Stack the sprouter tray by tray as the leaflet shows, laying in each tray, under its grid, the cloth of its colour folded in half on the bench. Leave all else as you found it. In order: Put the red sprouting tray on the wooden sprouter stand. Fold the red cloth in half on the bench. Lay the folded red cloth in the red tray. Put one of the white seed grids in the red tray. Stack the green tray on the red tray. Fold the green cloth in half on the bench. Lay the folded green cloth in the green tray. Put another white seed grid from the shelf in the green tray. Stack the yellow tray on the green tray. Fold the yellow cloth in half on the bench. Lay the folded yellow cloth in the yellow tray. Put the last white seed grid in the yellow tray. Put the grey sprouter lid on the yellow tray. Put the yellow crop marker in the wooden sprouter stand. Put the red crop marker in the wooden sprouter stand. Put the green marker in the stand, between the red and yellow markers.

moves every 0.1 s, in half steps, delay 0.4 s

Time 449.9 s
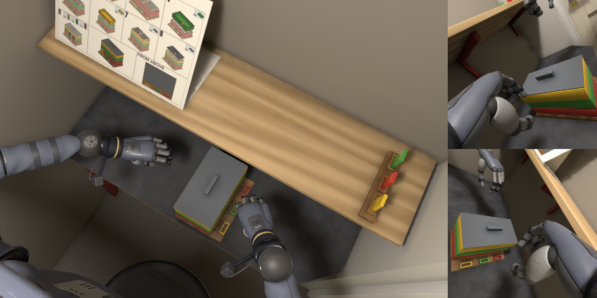C570 R522765301502598519466483592034t515523624i521572625m503571625r487572621l472574610e550729193 L458790347541591501409541497037t515479624i521427625m504427625r487427622l472425609e353723315

Rt500496501i499504501m501497498
Rt500487502i498515502m501484488r501491497l501495499
Rt500475501i496523501m502475472r502474479l504479491
Rt500471499i495528498m502478461r503469458l507466473
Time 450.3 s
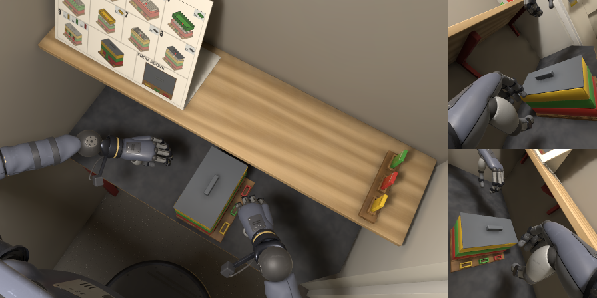C570 R522765301502598519466483593034t515523624i521572625m503571625r487572621l472574610e550729193 L458790347541591501409541497037t515479624i521427625m504427625r487427622l472425609e353723315

Rt500477497i496520497m502488466r502478454l505471457
Rm501497477r500494469l503486460
Rm500499490r500500485l500497479
Rm500500495l500500495
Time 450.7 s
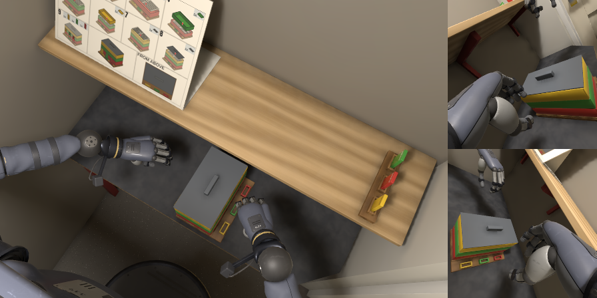C570 R522765301502598519466483592050t515506626i518590627m505550606r489553609l475560605e550729193 L458790347541591501409541497037t515479624i521427625m504427625r487427622l472425609e353723315

R501498497t500507501i499497501m500500498r501500496l500501497
R508486493498506501500t500516501i499489501
R518468487499514503500t500516501i500488501
R530448480499522505500t500512500i500487500
